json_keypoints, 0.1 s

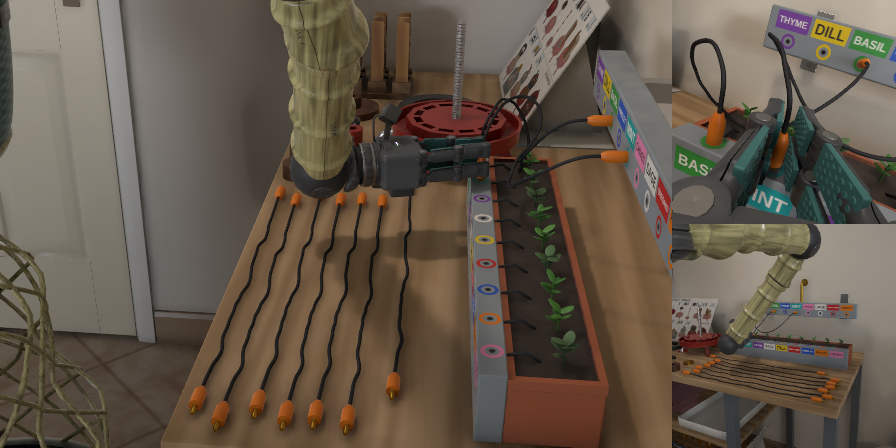R 850 -72 125, 100 3 1, 3 -100 1, 13. Base. Camera 494 -1295 642, 11 89 -45, 99 -12 0
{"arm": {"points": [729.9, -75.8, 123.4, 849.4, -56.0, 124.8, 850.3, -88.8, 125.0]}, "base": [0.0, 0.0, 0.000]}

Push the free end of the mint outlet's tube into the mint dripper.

{"arm": {"points": [729.9, -76.2, 106.2, 849.6, -62.7, 105.7, 850.2, -82.7, 105.8]}}
